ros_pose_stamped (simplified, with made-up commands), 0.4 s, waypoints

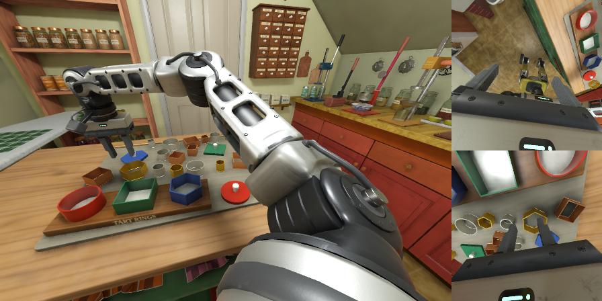R 578 -263 145, 6 -9 -99, 73 68 -2, 42. L 366 170 456, 0 0 -100, 0 -100 0, 110. Base. Head -59 30. Camera 86 -78 386, 44 -75 -49, -86 -51 0
right_pose: {position: {x: 0.5776, y: -0.2635, z: 0.1451}, orientation: {x: 0.397, y: 0.916, z: -0.031, w: 0.046}}
right_gripper: {position: 0.0417}
left_pose: {position: {x: 0.3660, y: 0.1699, z: 0.4562}, orientation: {x: 1.000, y: 0.001, z: 0.001, w: 0.001}}
left_gripper: {position: 0.1100}
base: {forward: 0.0000, left: 0.0000, turn_left: 0.000}
head: {pan: -1.034, tilt: 0.517}

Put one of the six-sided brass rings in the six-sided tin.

right_pose: {position: {x: 0.6284, y: -0.2987, z: 0.0925}, orientation: {x: 0.475, y: 0.877, z: -0.032, w: 0.063}}
left_pose: {position: {x: 0.3665, y: 0.1695, z: 0.4564}, orientation: {x: 1.000, y: 0.001, z: 0.001, w: 0.001}}
head: {pan: -1.033, tilt: 0.517}
